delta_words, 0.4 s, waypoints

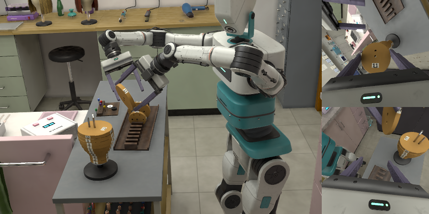R -170 732 1609, 34 75 -56, -94 25 -24, 94. L -161 670 1451, -70 69 20, 56 70 -45, 111. Base. Camera 994, -2 45 89, 100 6 0

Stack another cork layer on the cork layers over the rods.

R right 6 down 50 away 91 tipaway 15 cw 5 tipleft 6 open 32 L left 1 up 2 tipaway 26 ccw 26 tipright 8 close 13 B500500500
